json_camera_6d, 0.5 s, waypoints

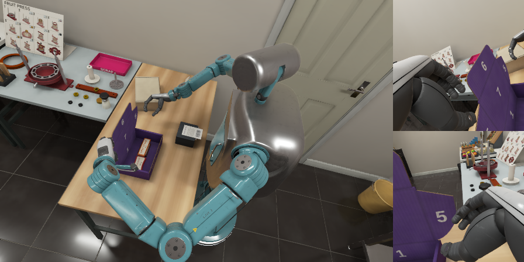R -253 -105 1183, -50 86 3, -85 -50 17, 36, tips 15 21 125, 21 72 125, 4 72 126. L -323 78 843, -13 21 97, 40 91 -15, 36, tips 15 -21 124, 22 -72 125, 4 -73 126. Base. Camera 1070, 16 -61 -77
{"right": {"position": [-0.253, -0.105, 1.183], "rotation": [-0.163, -0.057, -0.985, -0.848, -0.502, 0.169], "gripper": 0.036, "thumb": [0.015, 0.021, 0.125], "index": [0.021, 0.072, 0.125], "middle": [0.004, 0.072, 0.126]}, "left": {"position": [-0.323, 0.078, 0.843], "rotation": [0.908, -0.369, 0.199, 0.399, 0.905, -0.145], "gripper": 0.036, "thumb": [0.015, -0.021, 0.124], "index": [0.022, -0.072, 0.125], "middle": [0.004, -0.073, 0.126]}, "base": [0.000, 0.000, 0.000]}

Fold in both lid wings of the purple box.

{"right": {"position": [-0.300, -0.138, 1.187], "rotation": [-0.109, -0.279, -0.954, -0.807, -0.535, 0.249], "gripper": 0.035, "thumb": [0.015, 0.022, 0.125], "index": [0.021, 0.073, 0.126], "middle": [0.004, 0.072, 0.126]}, "left": {"position": [-0.349, 0.098, 0.852], "rotation": [0.744, -0.661, 0.093, 0.660, 0.750, 0.047], "gripper": 0.036, "thumb": [0.015, -0.021, 0.124], "index": [0.022, -0.072, 0.126], "middle": [0.004, -0.073, 0.125]}, "base": [0.000, 0.000, 0.000]}
